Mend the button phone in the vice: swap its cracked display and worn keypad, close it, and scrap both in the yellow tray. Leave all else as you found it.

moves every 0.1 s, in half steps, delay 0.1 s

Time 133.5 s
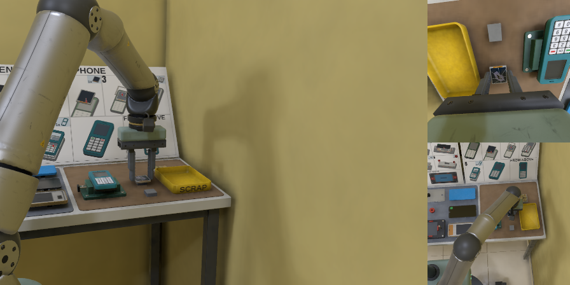C513 R457591522500600500408500460035e440497441

R500500500500500500490
hold
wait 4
R504486501
R509472505
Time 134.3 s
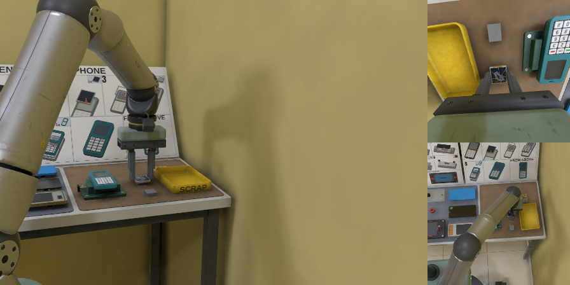C513 R458590523500600500408500460035e440496441

R530464517499498502500
R552464527
R567472533499498502500
R568482535499498502500
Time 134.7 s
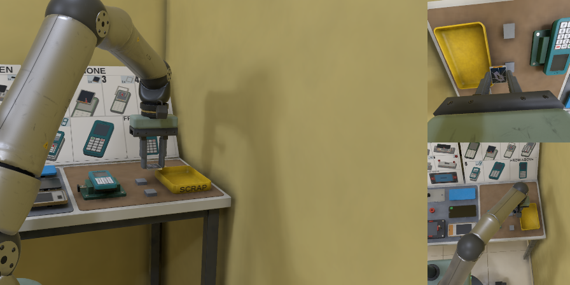C513 R466583527499600500409499459035e443498442

R561500533499498502500
R548514526
R529518515500500500500
R512516507
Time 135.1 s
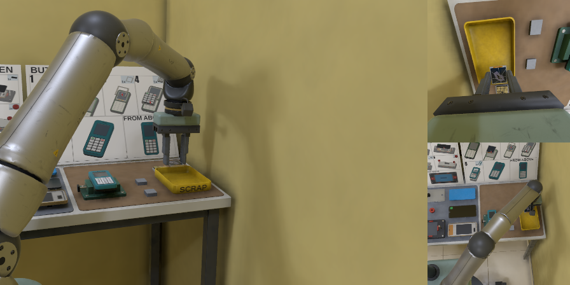C513 R478584533498600499409497458035e450506449

R501510503
hold
R500500500
hold
hold
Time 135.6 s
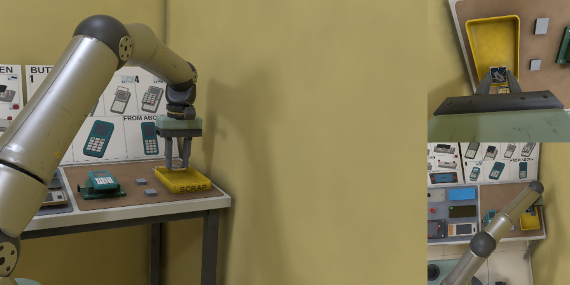C513 R479585533498600499409497458035e451508451

hold
R500516500
R500532500
R500534500
R500524500
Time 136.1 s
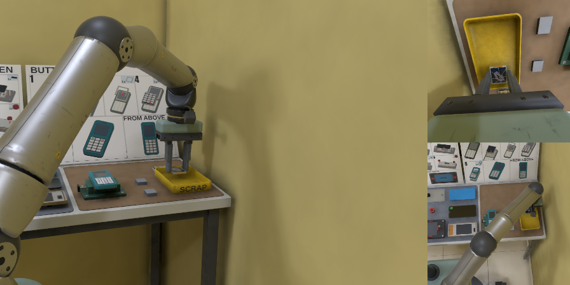C513 R479589533498600499409497458035e451508451

R500514500
R500506500500500500510
R500500500500500500509
hold
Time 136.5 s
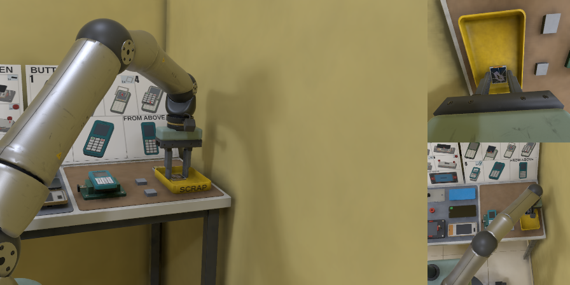C513 R479592533498600499409497458045e452509452

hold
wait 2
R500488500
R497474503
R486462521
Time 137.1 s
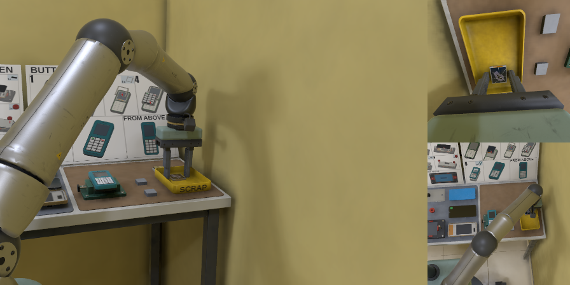C513 R479591533498600499409497458044e452509452

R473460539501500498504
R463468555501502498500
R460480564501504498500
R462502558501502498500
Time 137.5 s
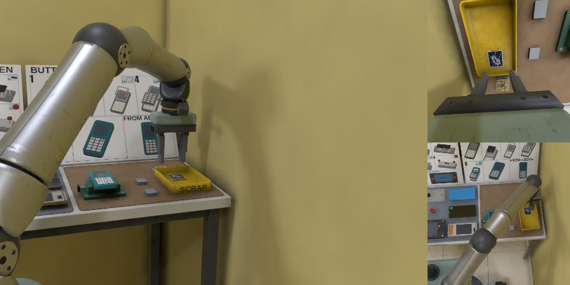C513 R474583541498600500409498459048e449512456

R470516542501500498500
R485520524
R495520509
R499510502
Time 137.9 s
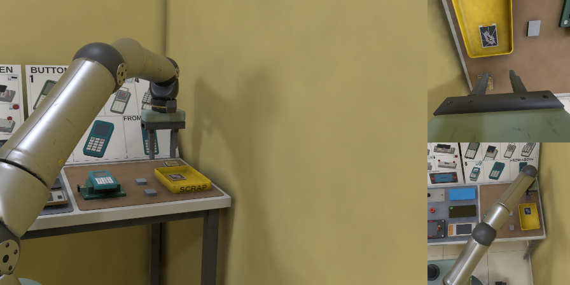C513 R467585551500600499408499460048e446520464

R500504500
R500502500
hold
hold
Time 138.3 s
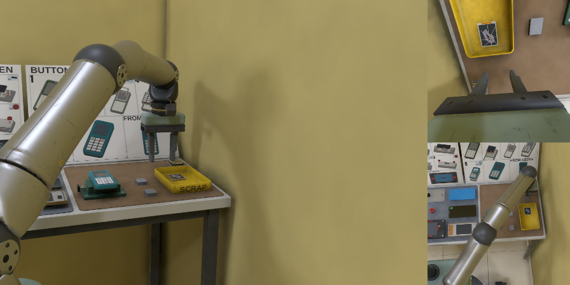C513 R467587551500600500408500460048e446520464

R504498508501512496500
R505496515503526492505
R508496520505540491500
R510494520508552490500
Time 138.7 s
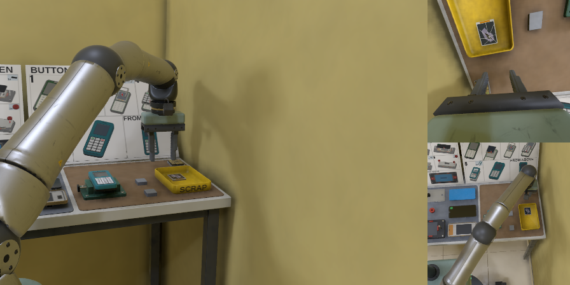C513 R468586553502600501405502469049e445521465

R508494520509556488500
R508496520510558489500
R508496520512558490500
R508496518512556490505
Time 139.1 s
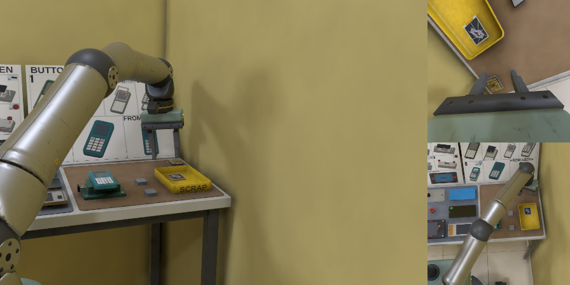C513 R470585557512599504401511511053e441523467

R507498517514556490500
R506498519516556491500
R508496518518556492500
R508498518520554492500
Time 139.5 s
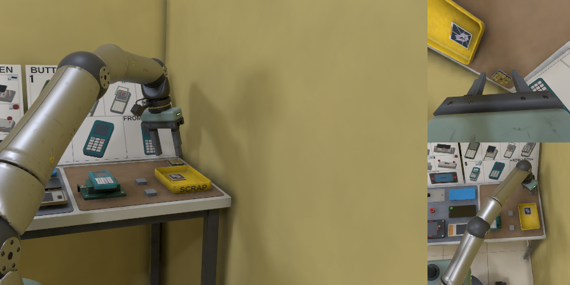C513 R471585561522597508416514553058e437524469

R508498520520554492500
R507500522520554492500
R509504522520548492500
R508506518519540494500
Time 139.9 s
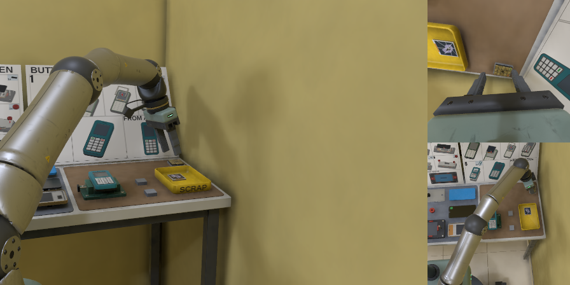C513 R473584566531594511446508584058e433527472

R507510511513524498500
R504510506507512498500
R503506503
R500504500
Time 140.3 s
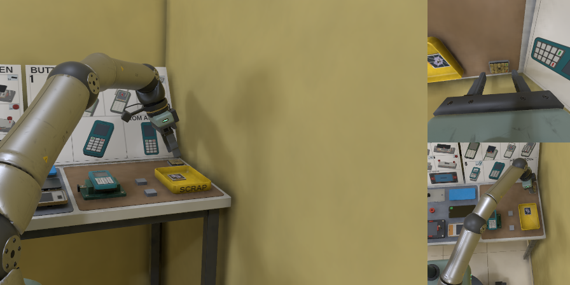C513 R475586568536592513465500594058e431529473

R501502498500500500500
R500500500
hold
hold
hold
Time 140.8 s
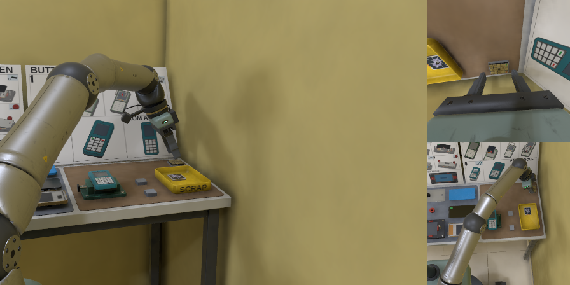C513 R475586569537592513466500594058e431530473

R503510503500500500495
R507518505500500500491
R509520505
R507516505
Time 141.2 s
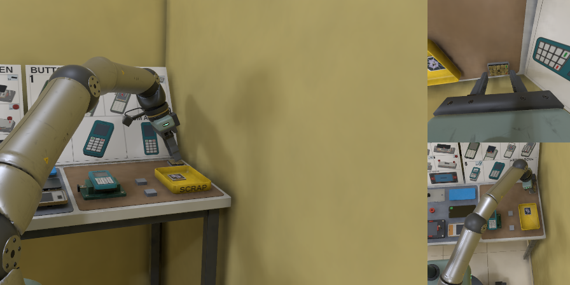C513 R476589569537592513466500594049e431531474

R505514504
R504512501
hold
hold
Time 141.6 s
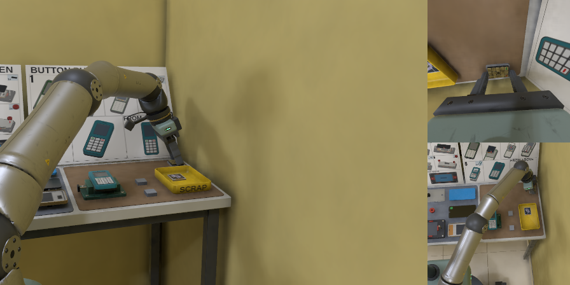C513 R477592570537592513466500594049e432533475

R500500500500500500496
hold
R500502500500500500490
hold
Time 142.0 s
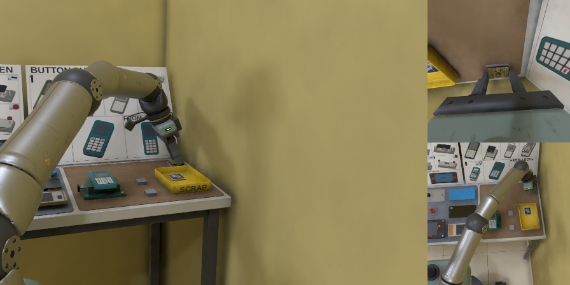C513 R477592570537592513466500594045e432533475

hold
hold
R500486494500502500500
R504472484499506502500
R509462457499516502500
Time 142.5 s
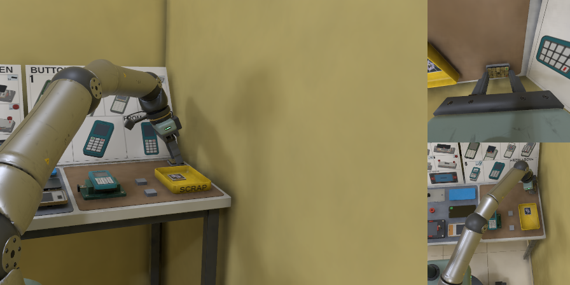C513 R477590569537592513467500594045e432532474

R515468429499526502500
R514470414499532502500e476430455
R518478409499538504500
R518484409499542502500
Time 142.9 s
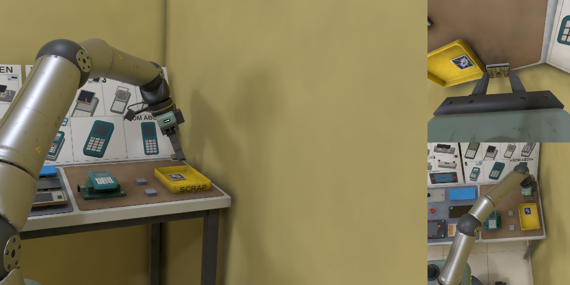C513 R480583553537593506487499599045e429519466

R520486405498544499500
R517492406498542499500
R518496409498538499500
R517504419499530497500
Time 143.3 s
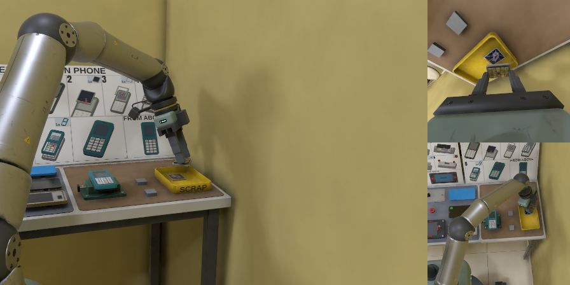C513 R484581532536593494519499598045e425508457

R514510433499522497500
R509514457498514499500
R504514478498508499500
R502510490
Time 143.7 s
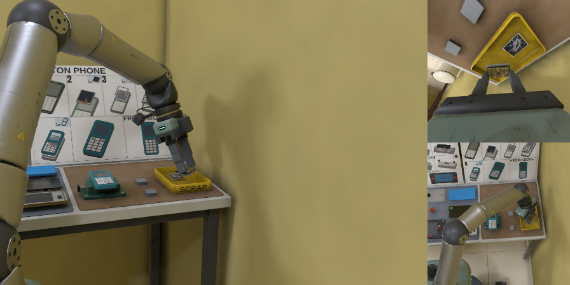C513 R486583520536592488533500594045e424502451

hold
hold
hold
R499518502
R497534501
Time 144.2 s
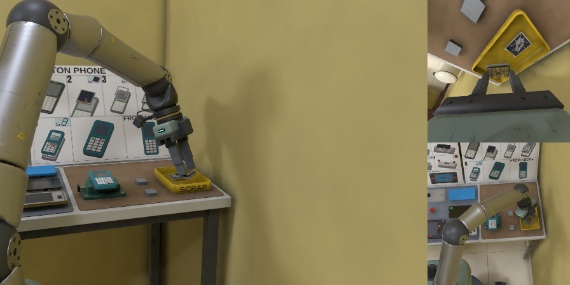C513 R486584519536592487534500594045e423502451

R499532502
R503522499
R503514499
R500506500500500500510
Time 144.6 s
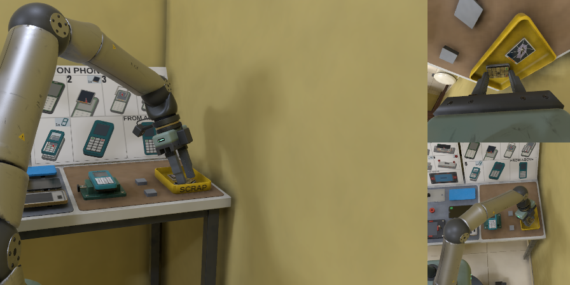C513 R487591519536592487534500594045e423504453

R498500499500500500509
R500500500
hold
hold
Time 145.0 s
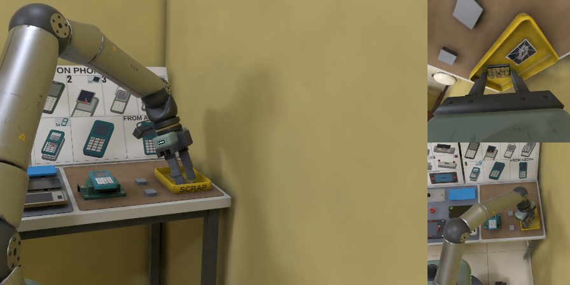C513 R487591519536592487534500594054e423504453

hold
R496482501
R493460502500500500521
R497432501
R502414501
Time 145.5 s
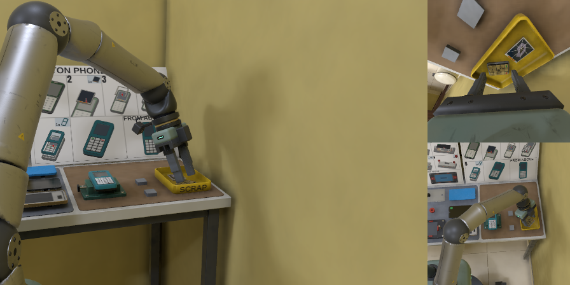C513 R486585519536592487534500594075e423502451

R503410497
R504422499
R504444499
R503466499
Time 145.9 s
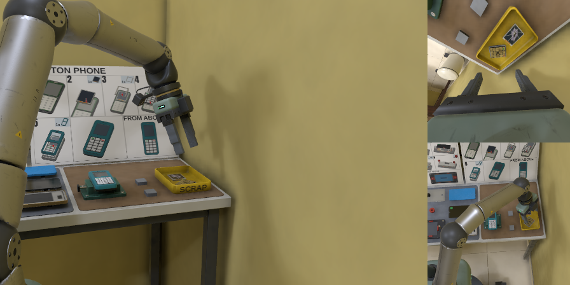C513 R486568519536592487534500594075e424499447

R500484500
R500496500
hold
hold
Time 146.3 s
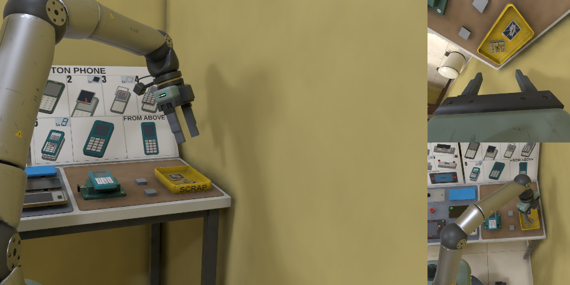C513 R487563519536592487534500594075e424498446

hold
hold
hold
hold
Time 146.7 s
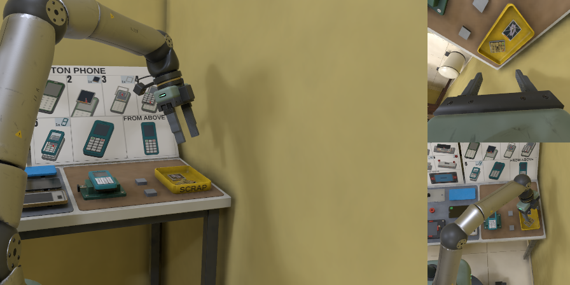C513 R487563519536592487534500594075e424498446

hold
hold
hold
hold
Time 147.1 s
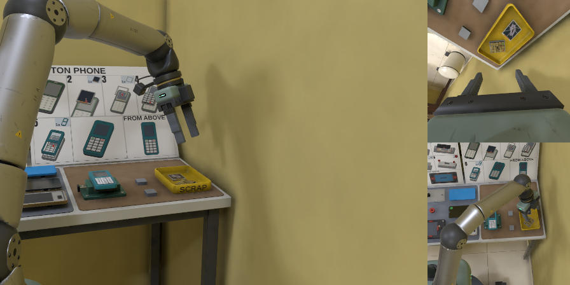C513 R487563519536592487534500594075e424498446

done
